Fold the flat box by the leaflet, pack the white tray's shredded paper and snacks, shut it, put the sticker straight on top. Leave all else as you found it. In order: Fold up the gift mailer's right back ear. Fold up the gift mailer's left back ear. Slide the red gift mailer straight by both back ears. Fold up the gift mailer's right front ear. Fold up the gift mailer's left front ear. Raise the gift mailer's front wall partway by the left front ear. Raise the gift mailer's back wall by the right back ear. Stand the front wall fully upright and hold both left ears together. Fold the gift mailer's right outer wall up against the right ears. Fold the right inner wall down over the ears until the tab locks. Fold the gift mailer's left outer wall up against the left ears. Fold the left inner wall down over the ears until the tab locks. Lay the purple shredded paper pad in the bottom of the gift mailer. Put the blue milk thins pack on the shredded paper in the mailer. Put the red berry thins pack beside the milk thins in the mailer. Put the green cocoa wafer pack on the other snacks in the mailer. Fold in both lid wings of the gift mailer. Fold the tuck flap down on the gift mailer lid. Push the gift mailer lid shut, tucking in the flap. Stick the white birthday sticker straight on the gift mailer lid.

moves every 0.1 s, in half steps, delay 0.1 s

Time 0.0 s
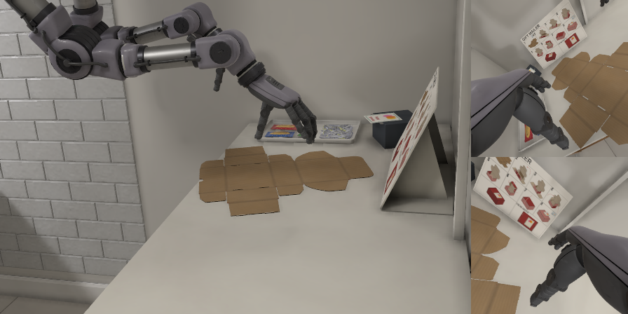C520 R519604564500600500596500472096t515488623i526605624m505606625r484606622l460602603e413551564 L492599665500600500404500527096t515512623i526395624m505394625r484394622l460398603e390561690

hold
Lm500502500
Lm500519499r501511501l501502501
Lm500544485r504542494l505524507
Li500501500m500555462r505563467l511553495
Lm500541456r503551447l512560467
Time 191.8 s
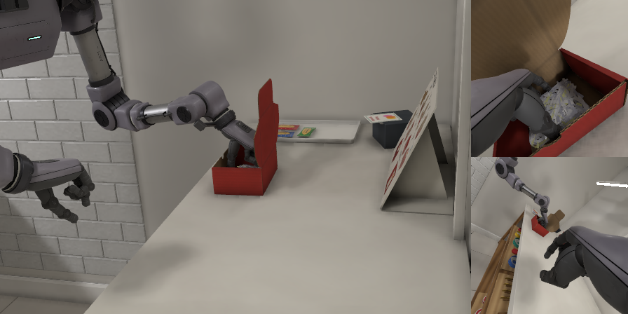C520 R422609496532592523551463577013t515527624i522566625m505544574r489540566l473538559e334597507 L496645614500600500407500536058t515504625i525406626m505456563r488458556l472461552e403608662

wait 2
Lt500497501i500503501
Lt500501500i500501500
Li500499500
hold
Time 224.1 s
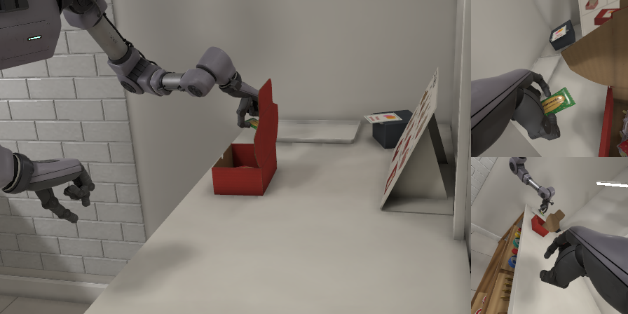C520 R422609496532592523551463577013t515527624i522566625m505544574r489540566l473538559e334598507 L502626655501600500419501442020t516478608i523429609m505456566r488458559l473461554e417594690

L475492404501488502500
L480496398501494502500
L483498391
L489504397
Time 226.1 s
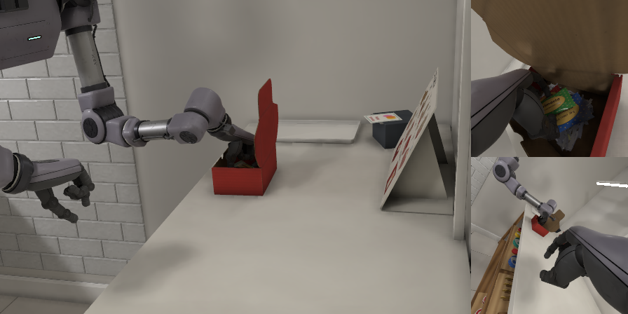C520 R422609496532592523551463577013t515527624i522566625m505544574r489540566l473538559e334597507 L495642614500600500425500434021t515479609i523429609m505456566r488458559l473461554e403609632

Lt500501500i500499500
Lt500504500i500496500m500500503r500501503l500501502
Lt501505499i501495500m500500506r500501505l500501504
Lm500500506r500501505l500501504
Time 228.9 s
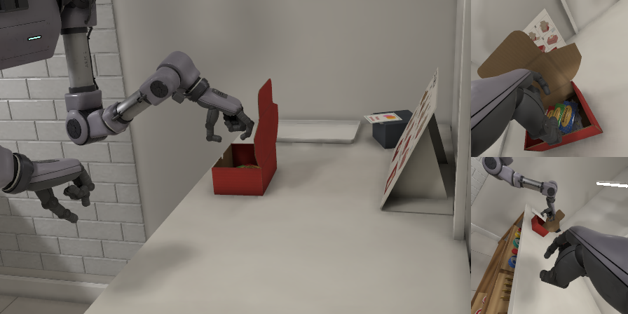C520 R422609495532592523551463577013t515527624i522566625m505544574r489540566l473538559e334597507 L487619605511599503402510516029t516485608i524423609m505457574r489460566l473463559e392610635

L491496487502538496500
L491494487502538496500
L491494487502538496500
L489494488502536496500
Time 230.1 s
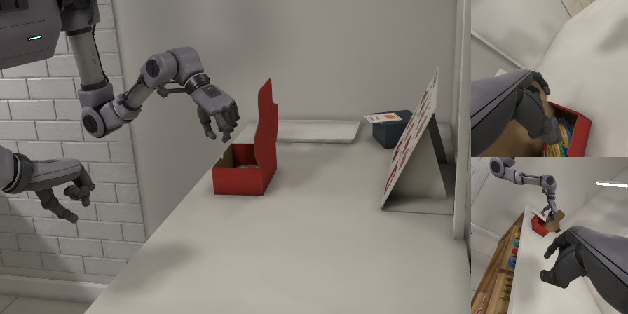C520 R422609496532592523551463577013t515527624i522566625m505544574r489540566l473538559e334597507 L482615596519598497444514582029t516485608i524423609m505457574r489460566l473463559e399610652

hold
hold
hold
B500505506
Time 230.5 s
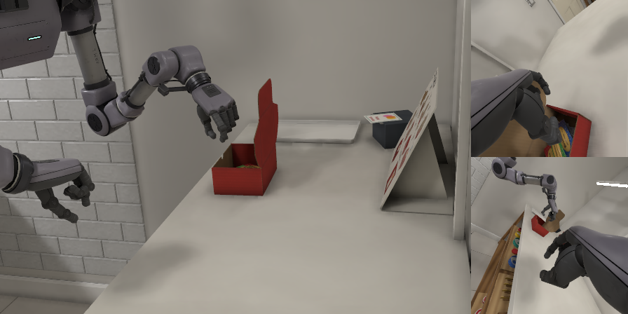C520 R422609496532592523551463577013t515527624i522566625m505544574r489540566l473538559e334597507 L481615596519598496448514584029t516485608i524423609m505457574r489460566l473463559e401610654

B501514519
B501525536
B501536551
B501544561
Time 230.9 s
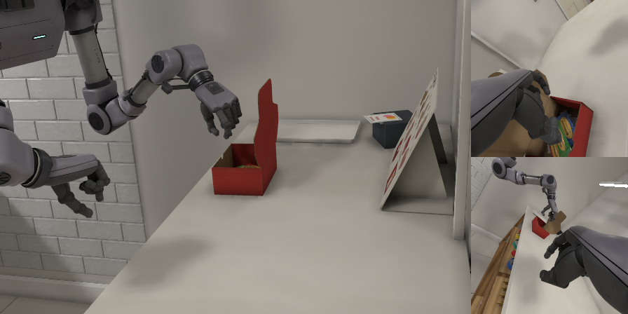C520 R431609503531592525547463580013t515527624i522566625m505544574r489540566l473538559e342597510 L485615606519598496444514581029t516485608i524423609m505457574r489460566l473463559e401610661

B501549569
B501548569
B501546566
B501540558
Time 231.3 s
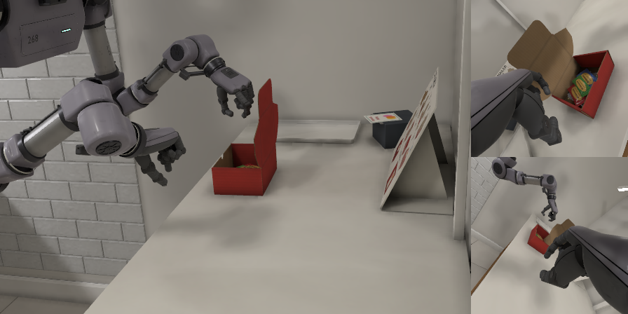C520 R460609537525592530531463587013t515527624i522566625m505544574r489540566l473538559e372598527 L493615649520598500429514569029t516485608i524423609m505457574r489460566l473463559e400610686

L499502498 B501531544
B501520530
B501508513
hold
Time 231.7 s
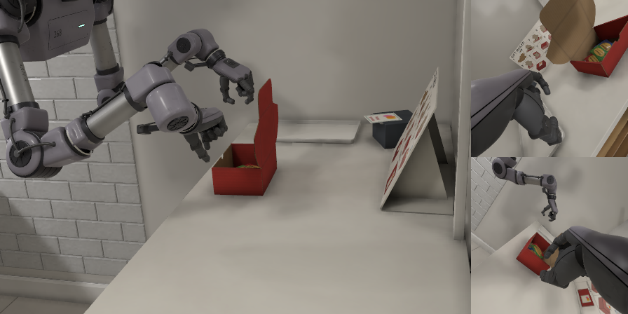C520 R477609565521592533518463591013t515527624i522566625m505544574r489540566l473538559e391598541 L494615680519598503420514559029t516485608i524423609m505457574r489460566l473463559e397610703

hold
hold
hold
hold
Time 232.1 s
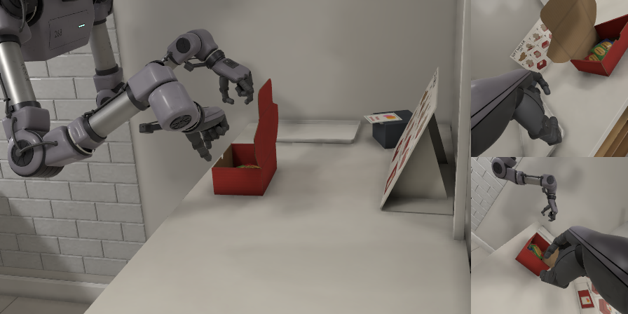C520 R477609564521592533518463591013t515527624i522566625m505544574r489540566l473538559e391597541 L494615679519598503420514558029t516485608i524423609m505457574r489460566l473463559e397610702

hold
hold
Lt500501504i500496506
Lt500508512i501488514
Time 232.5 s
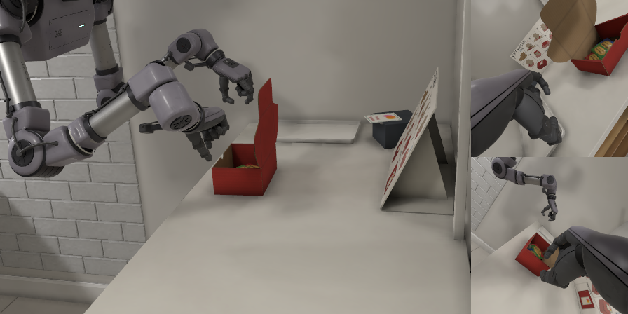C520 R477609564521592533518463591013t515527624i522566625m505544574r489540566l473538559e391597541 L494615680519598503420514558029t516485608i524423609m505457574r489460566l473463559e397610703

Lt500518515i502479515
Lt500524510i502481509
Li501486501
hold
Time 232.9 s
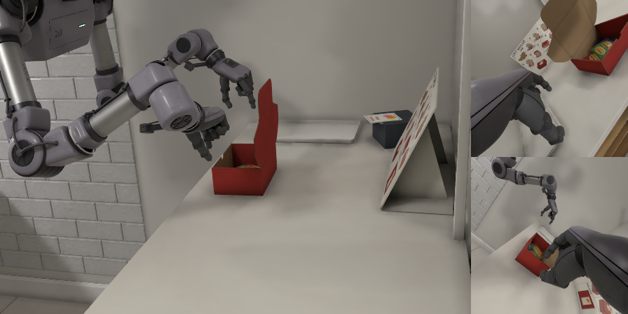C520 R477609564521592533518463591013t515527624i522566625m505544574r489540566l473538559e391597541 L494615680519598503420514558058t515502624i525401626m505457574r489460566l473463559e397610703

Lt500504499
hold
hold
hold
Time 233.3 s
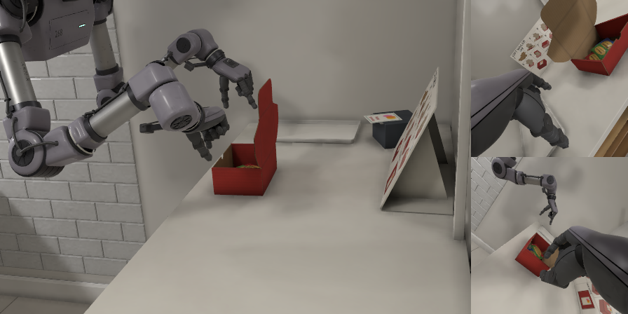C520 R477609564521592533518463591013t515527624i522566625m505544574r489540566l473538559e391597541 L494615680519598503420514558069t515512623i525399626m505457574r489460566l473463559e397610703

hold
R507498500499492491500t500498500i500501500 L508494490499522488500t500496501i500499499
R514494500497486481500t500495500i500505500 L518490481500544478500t500490502i500502500
R519492504498482475500t500493500i501507500 L522488478499556474500t500487502i500505500
R518494502498482475500t500494500 L522488478498556472500t500487501i500506499
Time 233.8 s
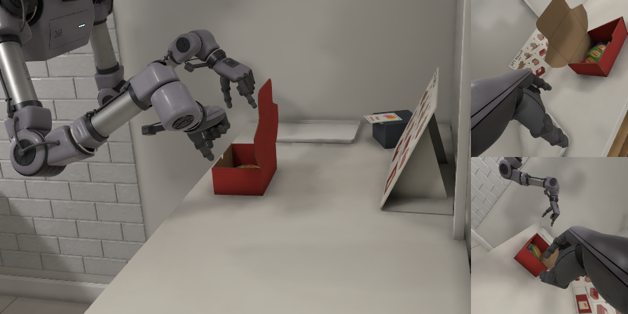C520 R479608564527590534508463592018t515524624i522569625m505544574r489540566l473538559e393597542 L496614677529596498435521573060t515506624i525403627m505457574r489460566l473463559e399608713

R517494501496484476500 L521488477498554472500t500489500i500504498
R517494501496484476500 L522488476498556472500t500490500
R517494501496482476500 L523486477498556475500t500490500i500503499
R517494501496482476500 L524486479498554475500t500489500i500506500
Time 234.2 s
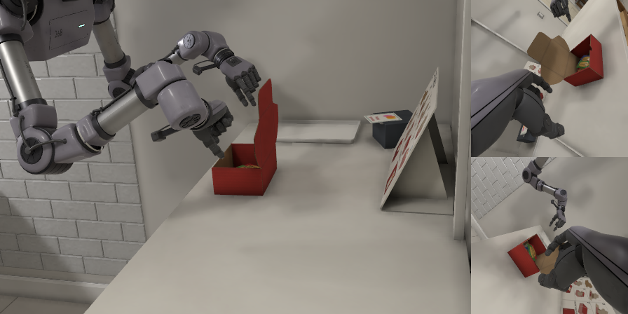C520 R483607565538585536490465593024t515519624i523573625m505544574r489540566l473538559e397596543 L501611671544588483475530592043t515492625i524409626m505457574r489460566l473463559e406602726

R519494499497482478500 L524488479498556472500t500491500i499510500
R519494499497482478500 L523488477498556472500t500498500i499511500
R519494499496484476500 L526486478498556472500t500500499i499511500
R517494501498484475500 L526486478499556474500i500505500
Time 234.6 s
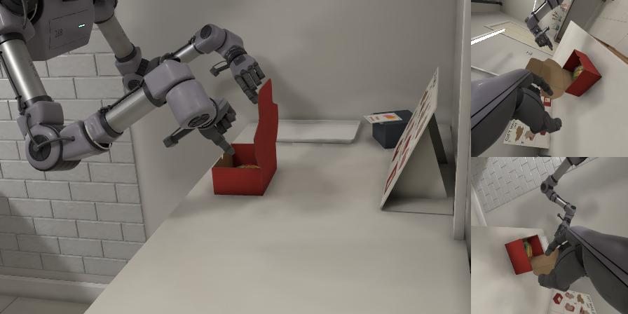C520 R487605565546580539474470592024t515519624i523573625m505544574r489540566l473538559e400595543 L506608667549580466513531594030t515483625i524419626m505457574r489460566l473463559e415599729

R517494501496482476500 L526488478499556474500t500499500i500504500
R519494499496482476500 L526488478498554475500t500497500
R519494499496484476500 L529488478499554474500t500493500i499509499
R517496501497484478500 L529488478499554474500t499500500i500501500
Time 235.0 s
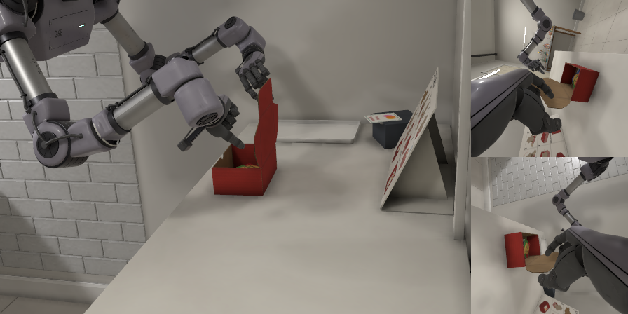C520 R491604565555571544458479588024t515519624i523573625m505544574r489540566l473538559e404594544 L511605661546570446555525579026t515483624i523426626m505457574r489460566l473463559e430596723

R519494499496482476500 L528488477501556473500t499500500
R519494499497484478500 L526488478501552476500t500502500
R512496499498490487500 L517492486502532484500
R503500501499496496500 L505498497501512494500
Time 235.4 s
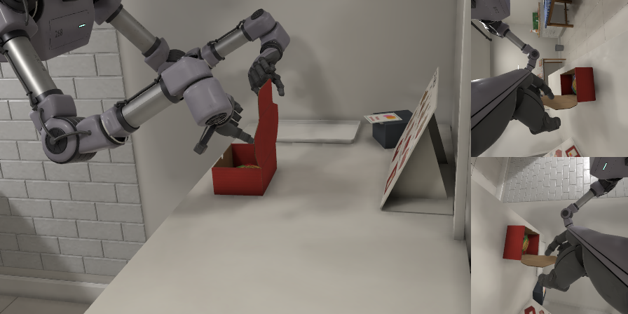C520 R496602565561562549444489582024t515519624i523573625m505544574r489540566l473538559e408592545 L517602656534562429585512551024t515481624i523427626m505457574r489460566l473463559e446590710

hold
L498500501
hold
hold
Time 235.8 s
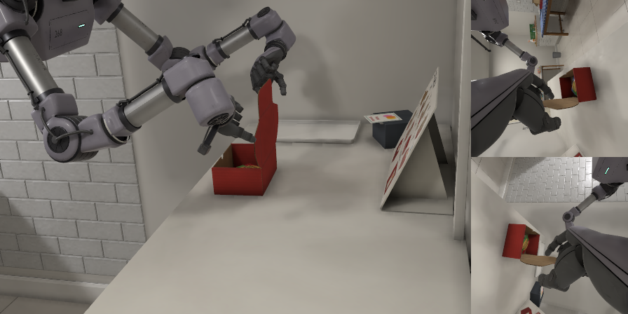C520 R496602566561561550443490581024t515519624i523573625m505544574r489540566l473538559e409592545 L517602655531561427588510546024t515481624i523427626m505457574r489460566l473463559e448589708

R499500498 L502502499
R501500497 L501502497
L501500497
hold
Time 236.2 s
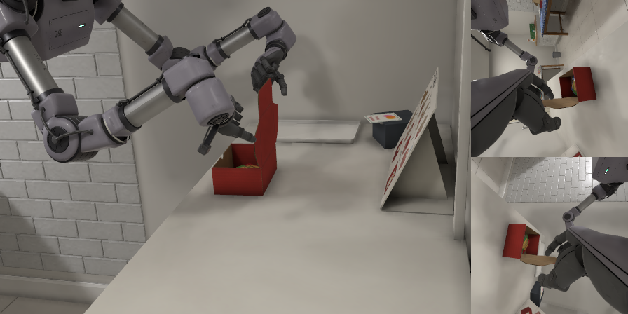C520 R496602565561561550443490581024t515519624i523573625m505544574r489540566l473538559e409592545 L517602655532561427588510546024t515481624i523427626m505457574r489460566l473463559e448589708

hold
R507508517501500504500 L499508481501498504500
R515516533501502509500 L499516462503498508500
R519518543501502509500 L499520455504498509500
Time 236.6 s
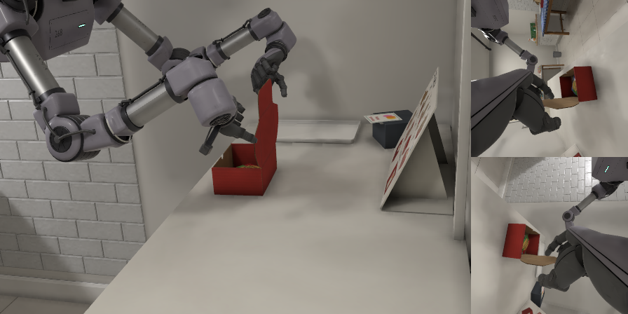C520 R497603567560562550443489581024t515519624i523573625m505544574r489540566l473538559e410592546 L517603652531562428587511547024t515481624i523427626m505457574r489460566l473463559e448590706

R519518543501502509500 L499520455504498509500
R518520541502502511500 L497520456502498511500
R517520537502502511500 L498518458502498511500
R511512524 L499510474
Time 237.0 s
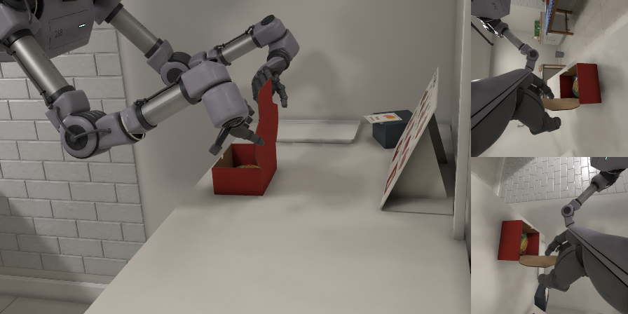C520 R501608577555566551445483582024t515519624i523573625m505544574r489540566l473538559e416593557 L517608642526566430586517549024t515481624i523427626m505457574r489460566l473463559e449591695

hold
L500500500
hold
Rt500502500i500499500 L500500500t500498500i500502500
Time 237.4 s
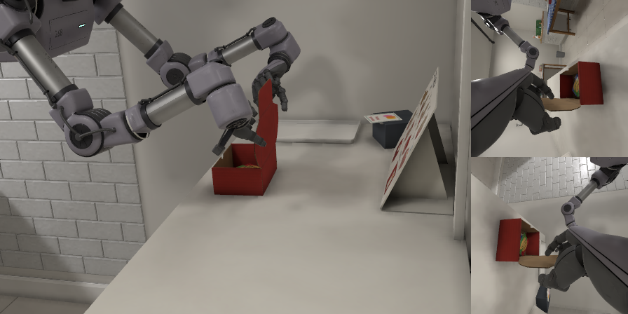C520 R502609578555567550446483582024t515519624i523573625m505544574r489540566l473538559e416593558 L517609640526567430585518549024t515481624i523427626m505457574r489460566l473463559e449591694

Rt500505500i499496500 Lt500495500i500505500
hold
Rt500504500i499496500 Lt500496500i500505500
Rt500504500i499496500 Lt500496500i500505500
Ri500496500 Li500505500
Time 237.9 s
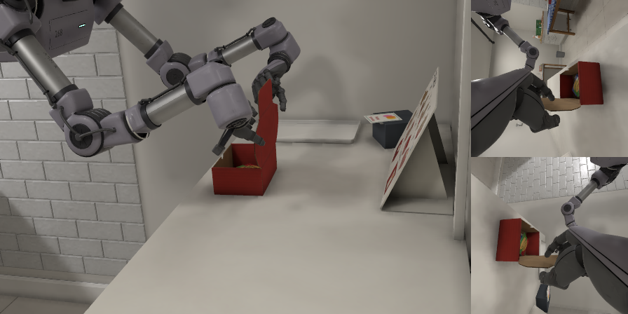C520 R502609578555567550446483582017t515524624i522569625m505544574r489540566l473538559e416593558 L517609640526566430585518549016t515476624i522433626m505457574r489460566l473463559e449591694

Rt500503500i500496500 Lt500496500i500505500
Rt500504500i499496500 Lt500496500i500505500
Ri500496500 Lt500496500i500505500
Rt500504500i500496500 Lt500496500i500506500
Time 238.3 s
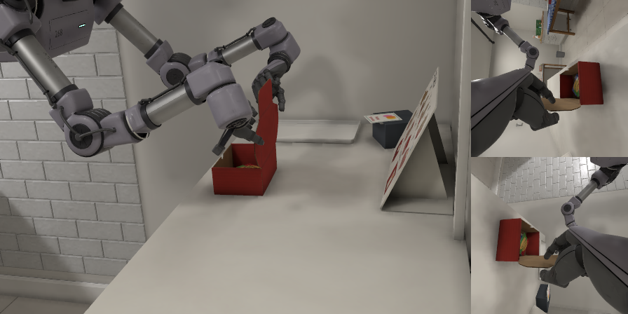C520 R502609578555567550446483582010t515529624i522564625m505544574r489540566l473538559e416593558 L517609641526566430585518549008t515471624i522439626m505457574r489460566l473463559e449591694

Rt500504500i500496500 Lt500496500i500506500
Rt500504500i500496500 Lt500496500i500506500
Rt500504500i500496500 Lt500496500i500506500
Rt500504500i500496500 Lt500496500i500505499
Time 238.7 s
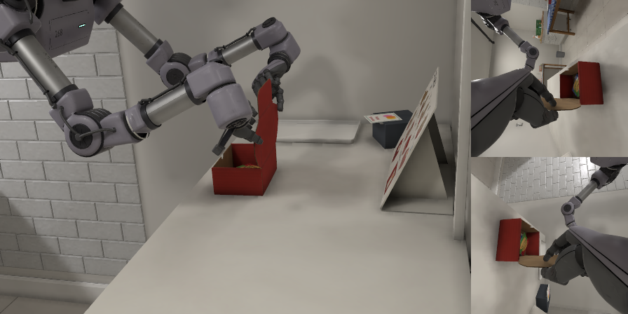C520 R502609578555567550446483582002t515534624i521558625m505544574r489540566l473538559e416593558 L517609641526566430585518549000t515466624i521446626m505457574r489460566l473463559e449591694

Rt500504500i500496500 Lt500496500
Rt500504500i500495500 Lt500497499i499505498
Rt500504500i500495500 Lt501493498i499509497m500500498r500499498l500499498
Rt500501500i500497500 Lt501493497i499510496m500500497r500500497l500500497
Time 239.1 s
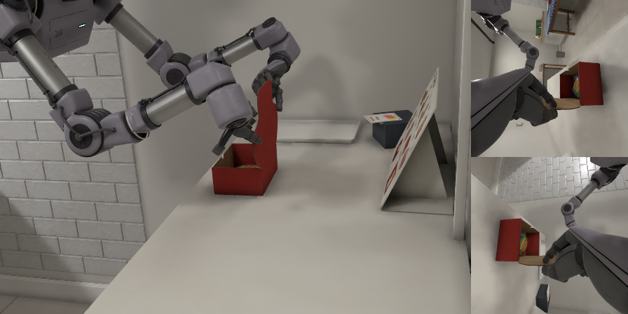C520 R502609578555567550446483582000t515537625i521554626m505544574r489540566l473538559e416593558 L517609641526567430585518549000t515464624i521449625m505457574r489460565l473462559e449591694

Rt501504499i500495498m500500499r500500499 Lt501492498i499509497m500500497r500500497
Rt501508497i499492496m500500497r500500497l500500497 Lt501492498m500500497r500500497l500500498
Lm500500497r500500497l500500498
Rt501509497i499492497m500500497r500500497 Lm500500497l500500498
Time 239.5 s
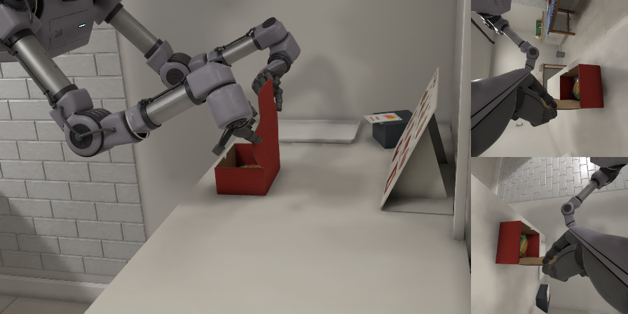C520 R502609578555567550446483582000t514539624i521552625m505544571r489540563l473538557e416593558 L517609640526566430585518549000t514463624i521451625m505457569r489460561l473462556e449591694

Rm500500497r500500497l500500498 Lm500500497r500499497l500500498
Rm500500497l500500498
Rm500500497r500500497l500500498 Lm500500497r500499497l500499498
R498500501500502500500 L497500499500496500500
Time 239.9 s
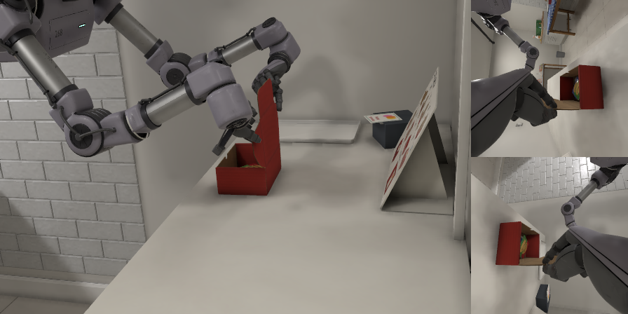C520 R502609578555567551446483582000t514540624i521552625m505544568r489540561l473538555e416593558 L517609640526566430585518549000t514464624i521451625m505456567r488459558l473462554e449591694

R488500508499514506500m500500497r500501497l500501498 L486500497505486504500
R475500517498526511500 L472500497507474507500m500499498r500499499l500499498
R469502523498532511500t502508498m500500497r500501498l500501498 L464502493507468510500
R472502526498532511500 L463502488505468511500
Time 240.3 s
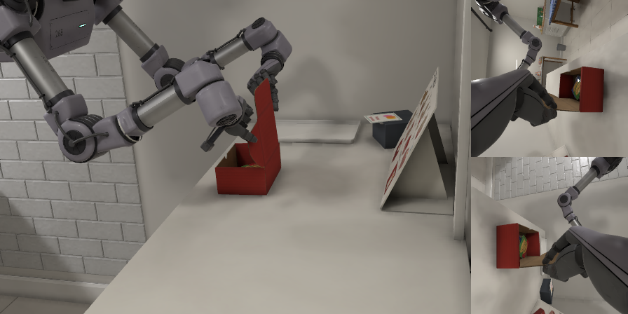C520 R498609580558571541460481590000t514539624i521550625m505544565r488541557l473539553e408598561 L512609640534571438576519563000t514464624i520453625m505456563r488458556l472461551e440597695

R480500528499532513500 L469500482505468511500t503492497i500504498m500499499r500499499l500499500
R485498532502534513500i500496498m500501499r500501499l500501499 L471500478506466513500
R486500533503532515500 L475500476504468514500
R490502535503530515500 L477500472503470515500
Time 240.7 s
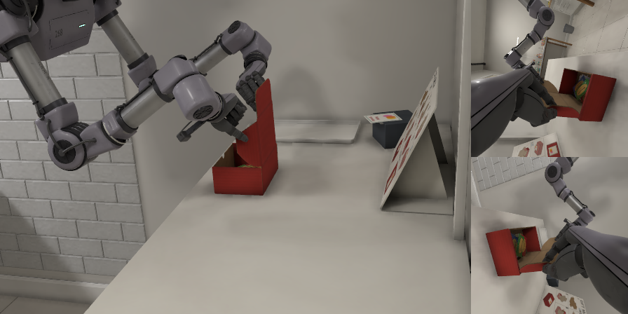C520 R494609586559576527485478596000t514540624i521551625m505544563r488542556l472540551e401604571 L506609637540577450557522579000t515463624i521451625m505455563r488457555l472460551e429603691

R497500535506528516500 L483500471503474515500
R501500533504524514500 L486500471502476513500
R500504529503518505500 L485506474499482506500
R492512524500512493500i499492497r500501500 L482512483497488495500
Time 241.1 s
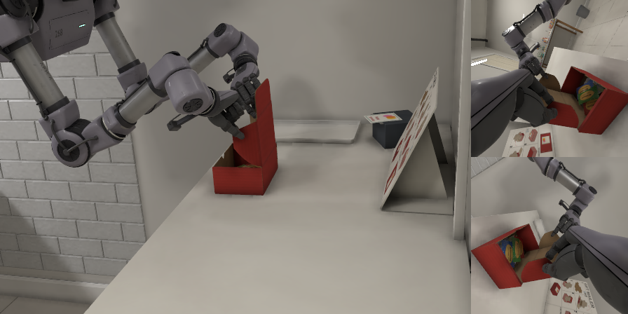C520 R493609592556581520503475597000t515540624i521552625m505545563r488542556l472540551e400605581 L503609632541581457541525588000t516463623i521450625m505455563r488457555l472460551e424605683

R479520516497504481500 L475520495494496480500
R473524511493500471500 L469524501493500471500t500493498i499508497
R469528508491500465500 L469528504492500467500
R471528507491500465500 L473528506491500465500
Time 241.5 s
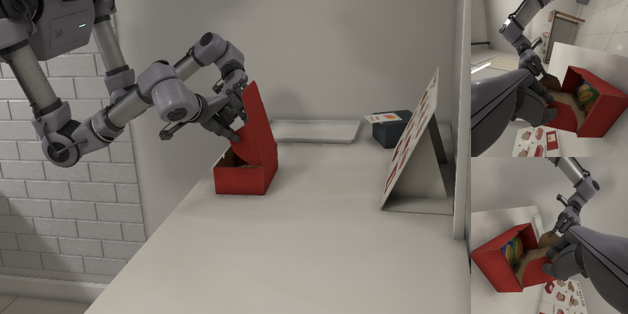C520 R490612595569571515503477597000t515540624i521553626m505545563r488543556l472540551e391608590 L498613631554571456541523588000t515464624i521450625m505455563r488457555l472460551e412608680

R474530505492498467500 L476530507494502466500
R475532502492498467500 L477532508494504466500
R478534500491496468500 L479532509493504468500
R481534501489496469500 L482534509493504468500
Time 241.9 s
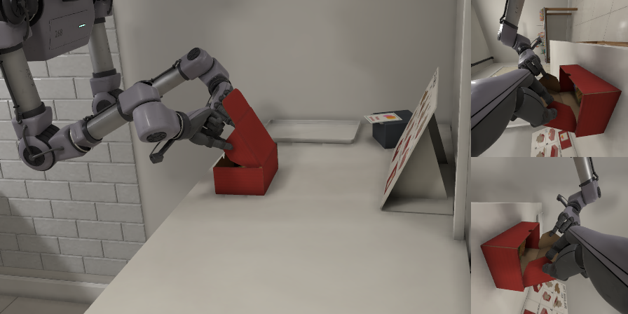C520 R485618595584553511498483598000t515540624i521553625m505545563r488543556l472540551e375610593 L494618633570553452547517587000t515464624i521450625m505455563r488457555l472460551e398610685

R482534498489496469500 L485534510495504467500
R483534497490496471500 L487532509496504469500
R491522497495498482500 L493520504498502479500
L498508501
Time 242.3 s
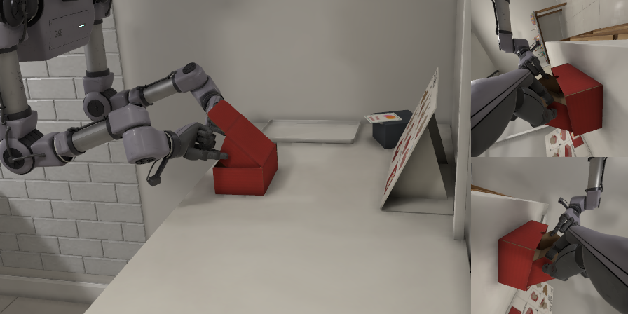C520 R482624595593535510492491599000t515540624i521553625m505545563r488543556l472540551e365610590 L491624635578535449552509585000t515464624i521451625m505455563r488457555l472460551e389611692

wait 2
L500500500
hold
Lt501496499i500503499
Lt500501500i500501500
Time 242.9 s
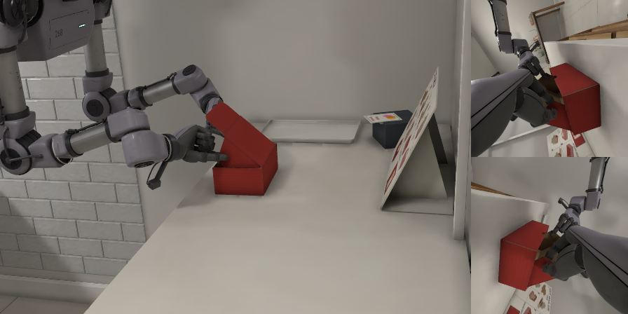C520 R482624594594534510492491599000t515540624i521553625m505545563r488543556l472540551e363610589 L491624635579534449552508585000t515464624i521450625m505455563r488457555l472460551e388611693

Li500499500
Lt500501500
Li500499500
Lt500501500i500497500
Lt500504500i501492500m500500501r500500501
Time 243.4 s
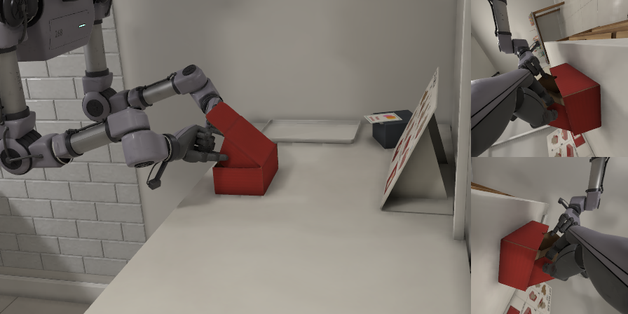C520 R482624595593534510492491599000t515540624i521553625m505545563r488543556l472540551e363610589 L491624635579534449552508585000t514467624i521451625m505455563r488457555l472460551e388611693

Lt501509500i502481499m500501505r500502505l500501504
Lt500512500i502476500m500501506r500501505
Lt500509500i501486500m500500506r500501505l500501504
Lt500504500i500496500m500500506r500501505l500501504
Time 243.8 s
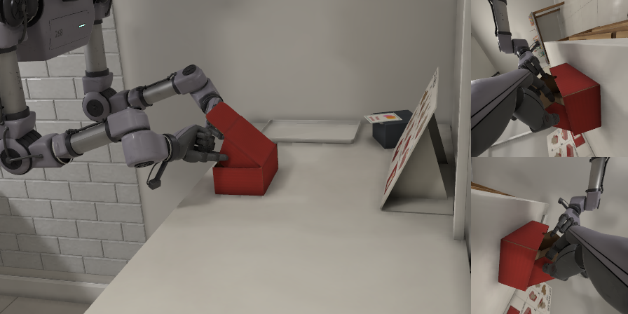C520 R482624595593534510492491599000t515540624i521553625m505545563r488543556l472540551e363610589 L491624635579534449552508585018t515476624i522431625m505456568r488458560l473461555e388611693

Lt501499500i500502500m500501505r500501505l500501504
Lt500498500m500501504r500501504l500501503
Lt500497500
L496498501
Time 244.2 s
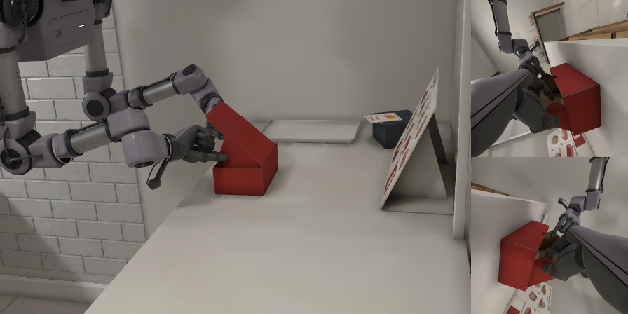C520 R482624595593534510492491599000t515540624i521553625m505545563r488543556l472540551e363610589 L491624635579534449552508585018t515477624i522431625m505457574r489460565l473462559e388611693

L488496503
L476494507
L461490509
L458482520498500501500
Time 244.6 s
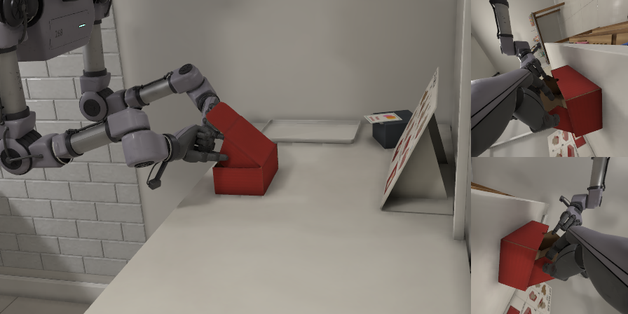C520 R482624595593534510492491599000t515540624i521553625m505545563r488543556l472540551e363610589 L487623636579534449552508585016t515475624i522431625m505457574r489460566l473462559e383610694

L468476538497500502500
R501500502499500498500 L483474547490500514500
L494474542478500529500
L499476532470498542500
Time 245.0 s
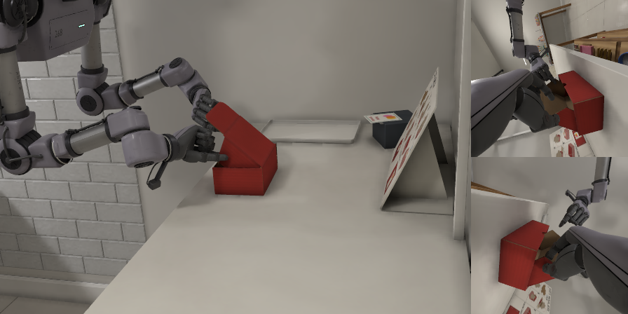C520 R482624595594533510492492599000t515540624i521553625m505545563r488543556l472540551e363610589 L482618643576537447551516585016t515475624i522431625m505456574r489460566l473462559e381608706

L503478527466498549500
L504480524464498550500
L506480523462498552500
L504478521462498552500
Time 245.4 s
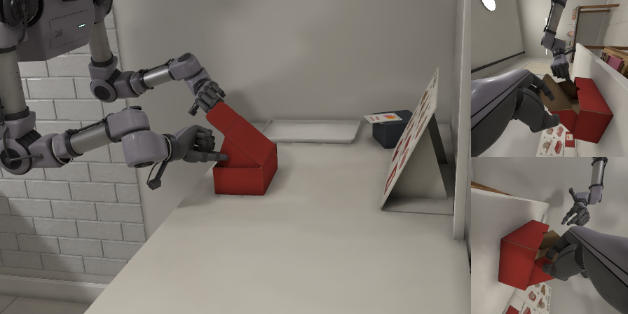C520 R482624595594533510492492599000t515540624i521553625m505545563r488543556l472540551e363610589 L482614649562548438537553577016t515475624i522431625m505456574r489460566l473462559e387603726

L504478517462498552500
L503480512462498552500
L502480506462498552500
L502480503464498550500
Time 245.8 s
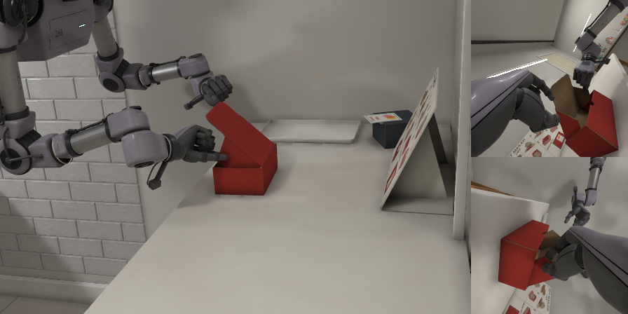C520 R482624595594533510492492599000t515540624i521553625m505545563r488543556l472540551e363610589 L482610652543550425509581558016t515475624i522431625m505456574r489460566l473462559e393598736

L502480499463498553500
L501480497463498553500
L501480494464496550500
L501482490462496552500
